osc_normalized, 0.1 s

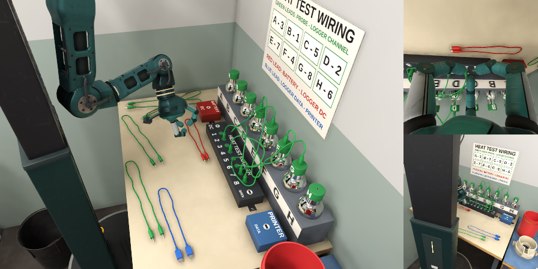R 313 -21 126, 42 -4 -91, 59 78 23, 21, tips 0 -19 136, 16 9 137, -16 9 136. Base. Camera -55 -745 797, 39 65 -65, 86 -51 1

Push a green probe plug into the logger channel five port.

[-0.036, 0.019, -0.018, -0.061, 0.097, 0.200, 0.71, 0.000, 0.000, 0.000, 0.000, 0.000, 0.000, 0.000, 0.000, 0.000, 0.000, 0.000, 0.000]
